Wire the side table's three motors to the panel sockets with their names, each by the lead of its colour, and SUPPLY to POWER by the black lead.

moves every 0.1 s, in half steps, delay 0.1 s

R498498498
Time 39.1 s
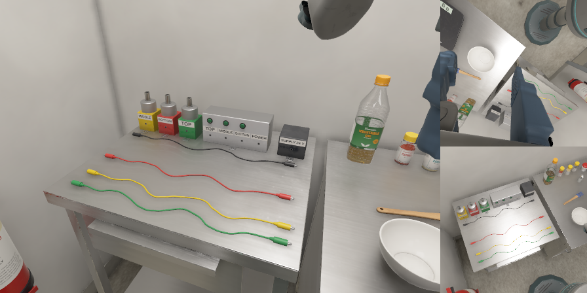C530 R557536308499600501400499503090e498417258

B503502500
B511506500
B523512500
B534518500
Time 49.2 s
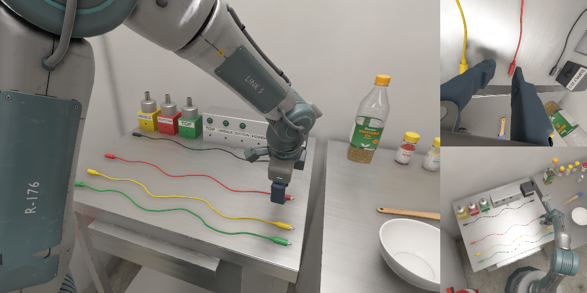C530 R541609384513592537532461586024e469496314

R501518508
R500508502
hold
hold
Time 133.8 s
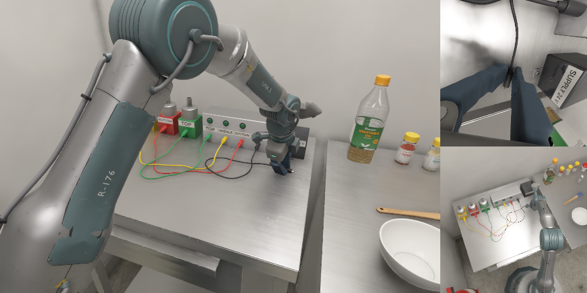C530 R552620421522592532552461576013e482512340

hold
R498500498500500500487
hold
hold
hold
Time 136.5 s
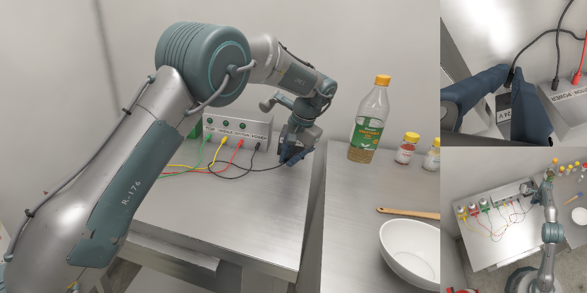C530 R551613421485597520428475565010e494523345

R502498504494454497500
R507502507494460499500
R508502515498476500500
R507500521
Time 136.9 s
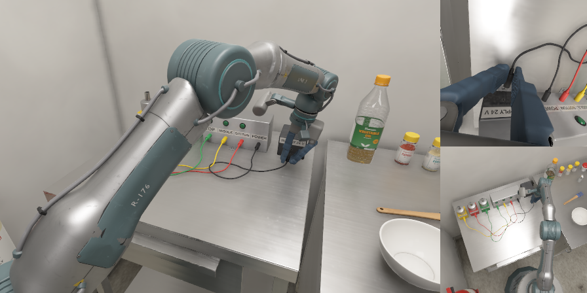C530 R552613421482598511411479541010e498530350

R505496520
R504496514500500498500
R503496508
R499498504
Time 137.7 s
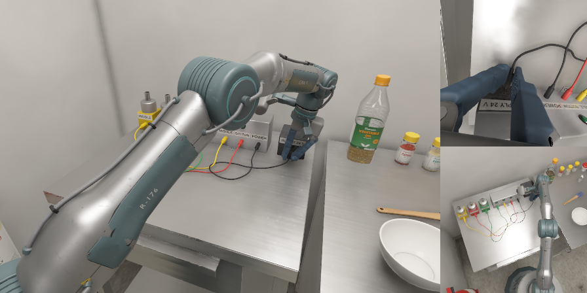C530 R554614427482598509408479534010e500536354

hold
hold
R499496504
R501496510
R501498510
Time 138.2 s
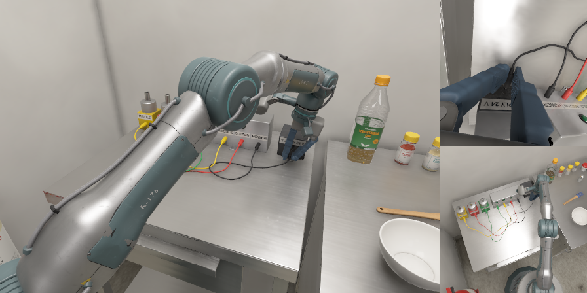C530 R554614427482598509408479534010e500537354

R501498506
R501496506
R501496508
R503496510
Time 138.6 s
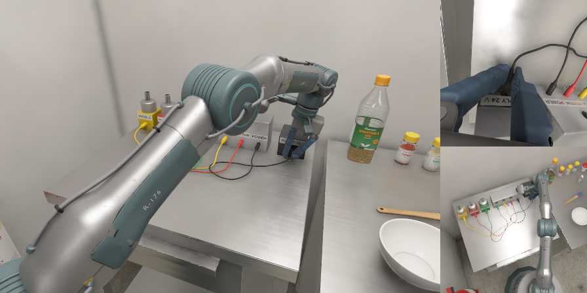C530 R555614429481598509408479534010e501540356

R504496512
R504496512
R504496512
R503496510
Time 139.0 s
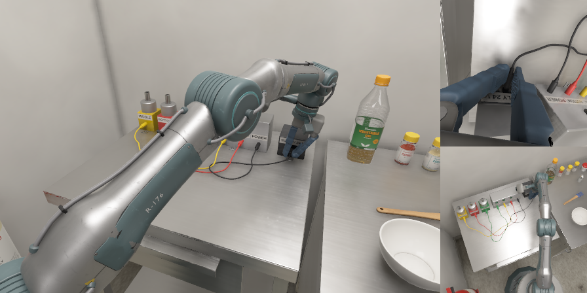C530 R556614430481598508408479534010e502544358

R501496510
hold
hold
hold
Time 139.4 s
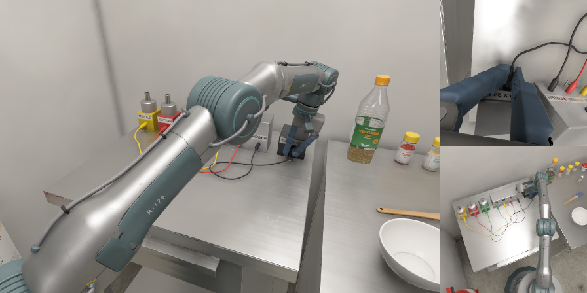C530 R556613432481598508408479534007e502546358

hold
hold
hold
hold
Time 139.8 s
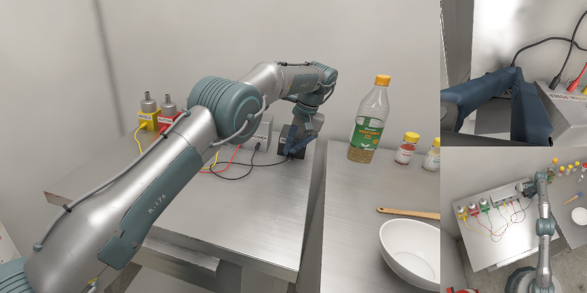C530 R556614433481598509408479534000e502546359

R498496496500500500517
R496496499
hold
hold
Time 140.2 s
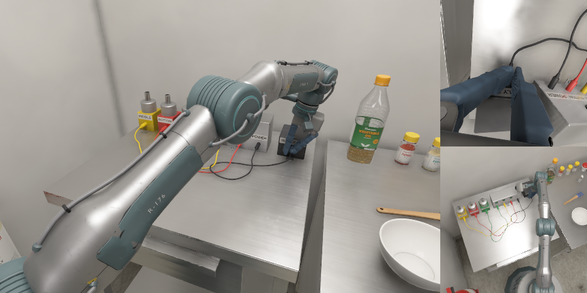C530 R556613433482598509408479534014e502545358

hold
hold
hold
hold
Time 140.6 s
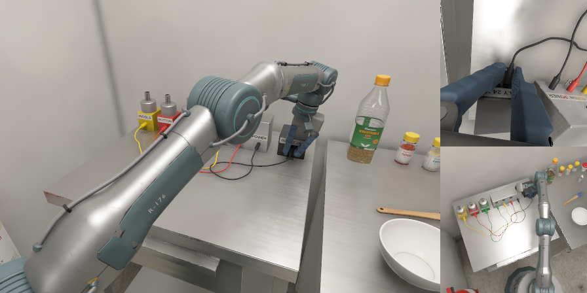C530 R556614433481598509408479534017e502546359

R492502485504500498500
R486508472508498497500
R483508464512498496500
R485508466510498497500
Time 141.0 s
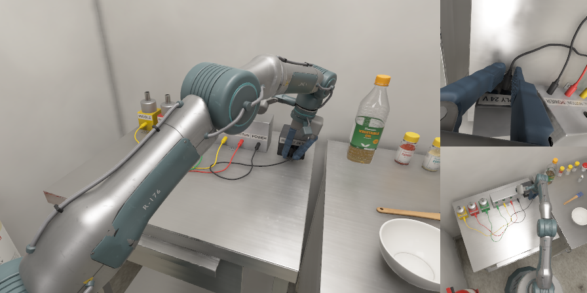C530 R555615431482598511408480533017e500539356

R493506477
R501502490502500500500
hold
hold
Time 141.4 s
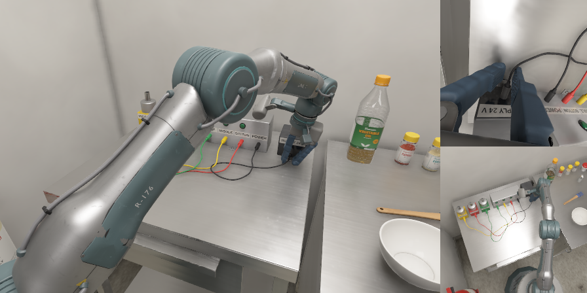C530 R554617426484597516407479532017e498532351

hold
hold
R500496498
R500496498500500500483
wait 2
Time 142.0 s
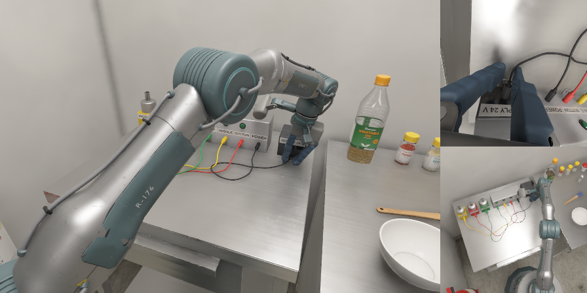C530 R554617426484597516408479532017e499532351

hold
hold
hold
hold
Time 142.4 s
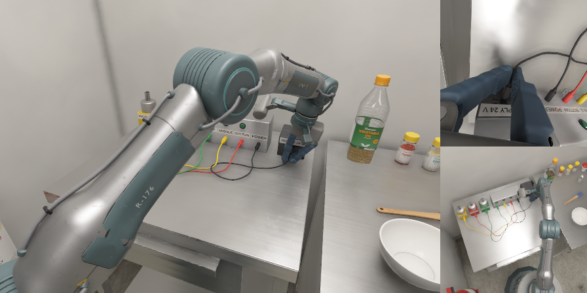C530 R554616426483597516407479532005e499532351

hold
R498496496496500501500
R498494496492502501500
R499494494490502503500
R499494496492502503500
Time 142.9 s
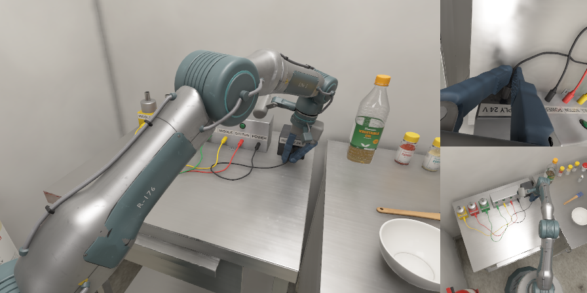C530 R554616426483598512408479533005e499534352

R502496500494502501500
R503496508
R504496512
R504496514
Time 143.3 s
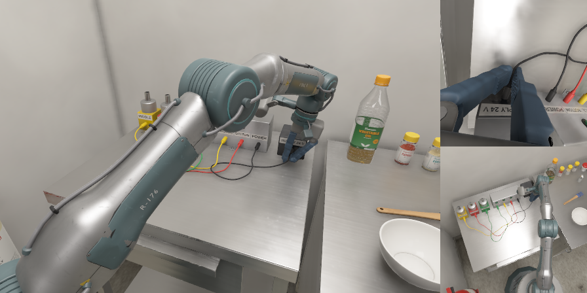C530 R554616426481598508408480534005e500537354

R506496515
R506496517
hold
hold
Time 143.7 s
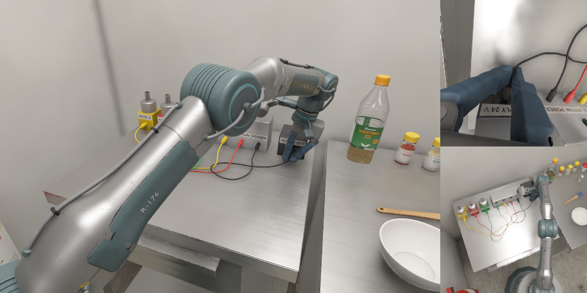C530 R554616426481598508408479534005e501539355

hold
R507496519
R507496521
R507496523
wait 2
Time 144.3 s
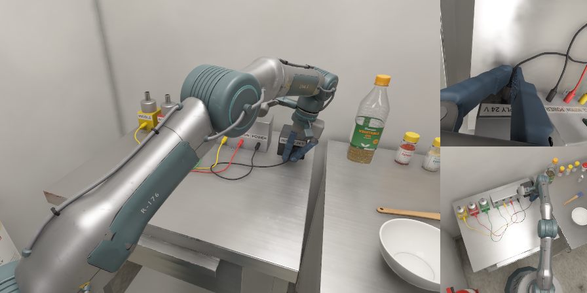C530 R554616426481598507408479534005e501540356

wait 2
R507496523
R507496525
hold
R507496525
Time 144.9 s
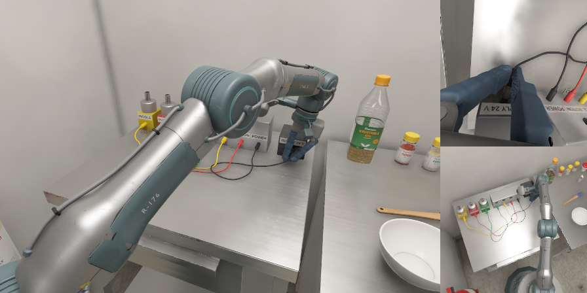C530 R555616426480598507408479534006e501541356

hold
hold
R504496516
R501498508
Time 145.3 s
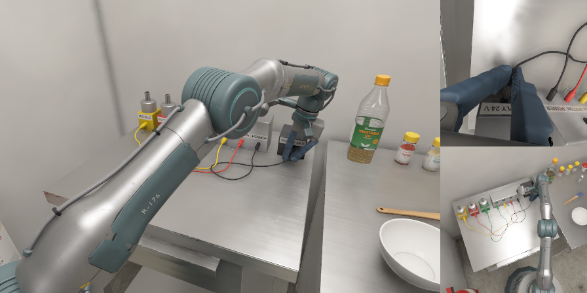C530 R555616426480598507408479534006e502541356

R498498500
R495498495
R493498491
hold
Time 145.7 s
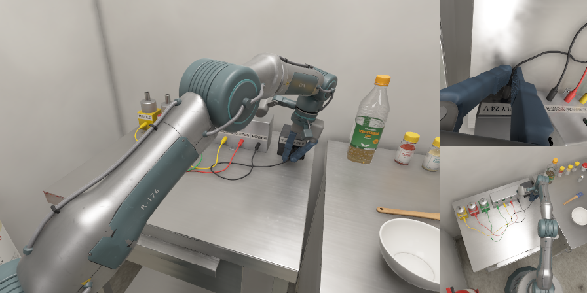C530 R554616427482598509408480534006e500537354

R495496489
hold
hold
hold
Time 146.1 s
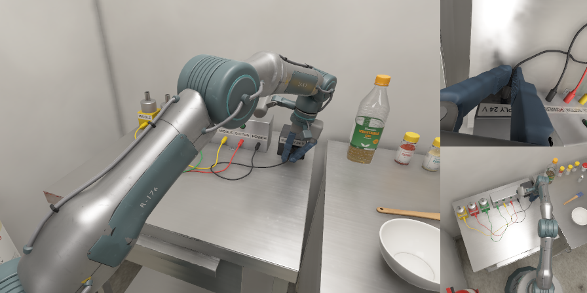C530 R554616426482598509408480534005e499536354

hold
R497496492
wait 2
R497496494500502500511
R498496496
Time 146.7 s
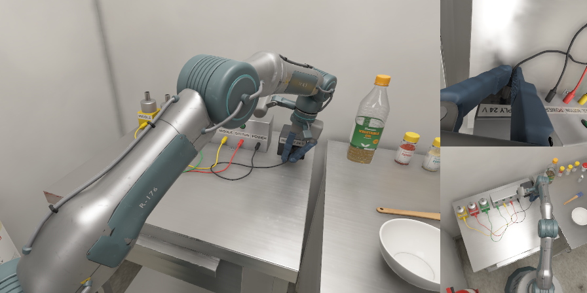C530 R554616426482598509408480534005e499535353

hold
hold
hold
hold
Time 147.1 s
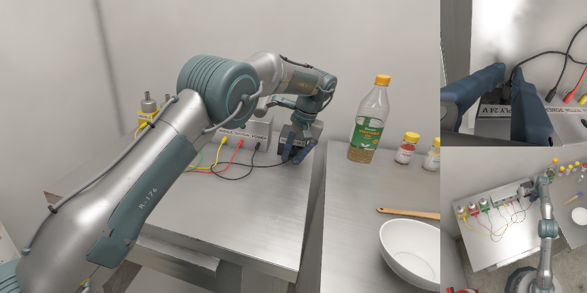C530 R554616426482598509408480535017e499535353

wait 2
R497496504
R497494510
R500492516500498502500
R503492520
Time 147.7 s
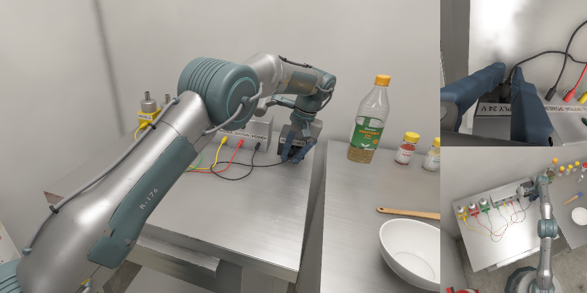C530 R553616427481598509408479535017e500537354

R505494522
R502496514
R502494504
hold
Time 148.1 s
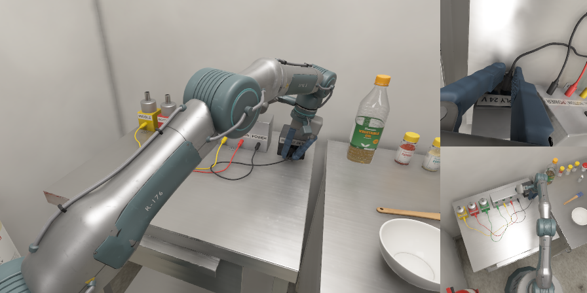C530 R555615431481598509408479534017e501542357

hold
hold
R499496496500500500483
hold
hold
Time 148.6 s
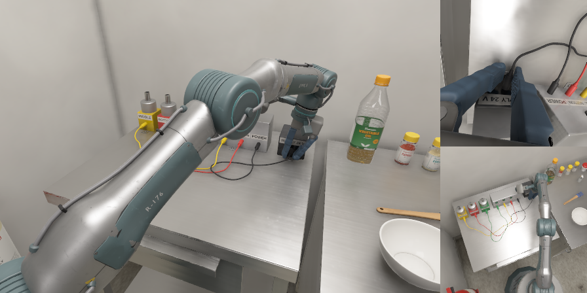C530 R555615431481598509408479534017e501542357

R498498498
hold
hold
hold
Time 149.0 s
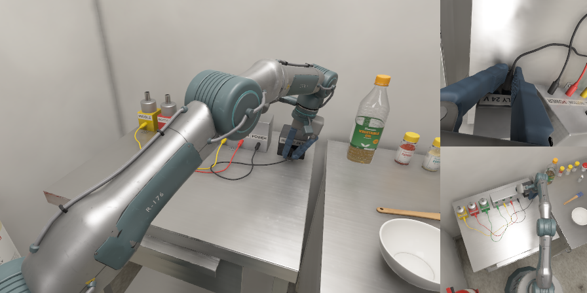C530 R555615431481598509408479534012e502543357

hold
R495496495
R493496491
R492496487
R490496481
R489496479
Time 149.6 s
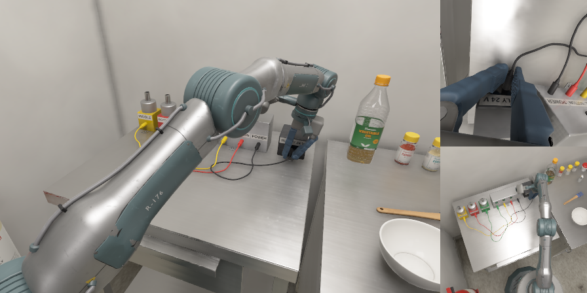C530 R555615430481598509408479534012e501541356

R489496479500500500500
R494496487
R497498490
R497498494
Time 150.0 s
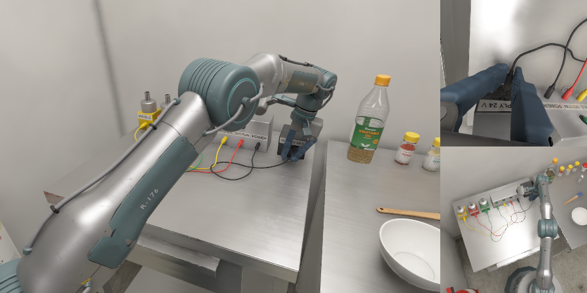C530 R554615427481598509408479534012e500537354

hold
hold
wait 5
R501498504
R503498508
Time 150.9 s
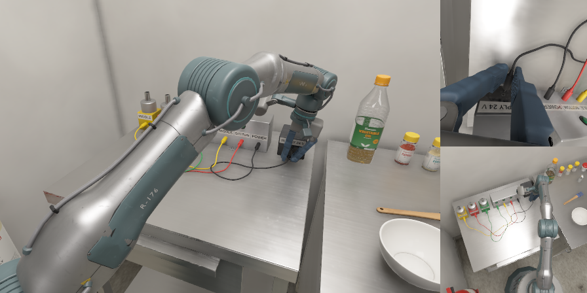C530 R554615427481598509408479534012e500537354

R503498508
R501498506
R501498506
R501496508
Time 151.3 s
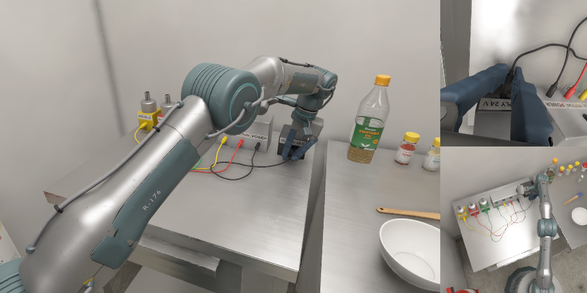C530 R555615429481598509408479534012e501539355

R501496510
R502496512
R502496512
R504496512
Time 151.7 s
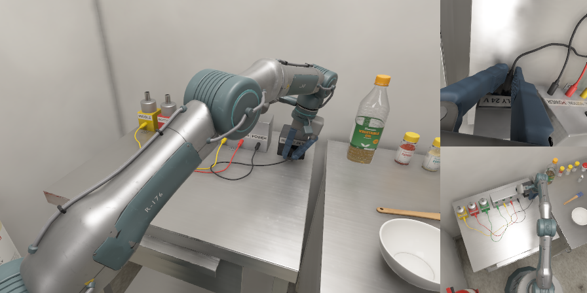C530 R555615430481598509409479534012e502542357

R501496510
R501496510
hold
hold
